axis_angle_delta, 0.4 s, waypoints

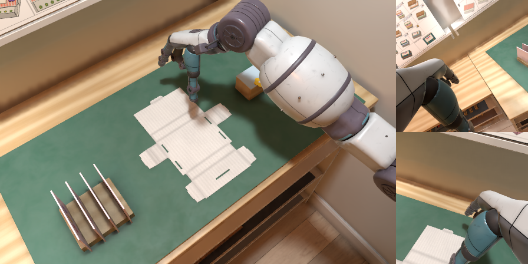R 808 -118 911, 3 34 -94, 100 -3 2, 84, tips 22 -13 152, 22 129 153, 9 54 93. L 501 594 1095, 0 -1 -100, -100 0 0, 85, tips 21 13 152, 21 -129 153, 8 -55 93. Base. Camera 301 190 1579, 44 -31 -84, -61 -79 -2

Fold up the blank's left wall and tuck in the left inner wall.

right position: 0.1 -0.1 -0.2; rotation: 0.90 0.41 -0.18 0.1; gripper: 7.8; thumb: 0.0 0.5 0.1; index: 0.0 -0.6 0.2; middle: 0.0 0.0 0.0
left position: 4.0 -10.0 -3.3; rotation: -0.96 -0.26 0.04 2.0; gripper: 7.7; thumb: 0.0 -0.4 0.1; index: 0.0 0.7 0.2; middle: 0.0 0.0 0.0
base: 0.0 0.0 0.0
